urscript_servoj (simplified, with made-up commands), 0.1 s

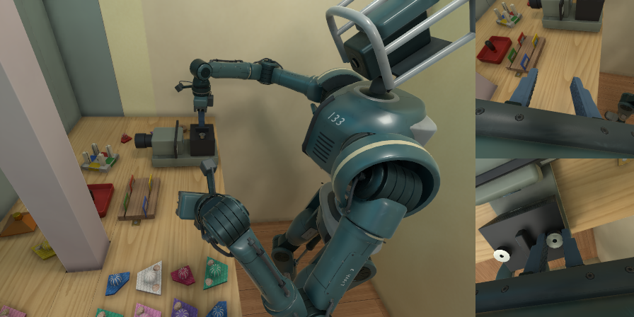R joints 86 44 -79 87 86 -99 -147, 521 -249 1064, 1 -2 -100, 15 -99 2, 22. L joints 18 27 13 127 76 -97 136, 430 202 1114, 45 -71 -54, -89 -35 -28, 50. Torso joints 468. Base. Camera 310 608 1547, 5 -80 -60, -99 -12 7
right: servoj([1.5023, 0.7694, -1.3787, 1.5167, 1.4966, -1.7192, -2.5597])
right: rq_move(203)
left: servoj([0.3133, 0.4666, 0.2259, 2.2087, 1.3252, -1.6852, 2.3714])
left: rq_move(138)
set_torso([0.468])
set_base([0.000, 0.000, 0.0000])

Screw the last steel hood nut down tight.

right: servoj([1.4879, 0.7672, -1.3511, 1.5168, 1.4855, -1.7354, -2.0808])
right: rq_move(226)
left: servoj([0.3117, 0.4666, 0.2273, 2.2102, 1.3258, -1.6852, 2.3711])
set_base([0.000, 0.000, 0.0001])
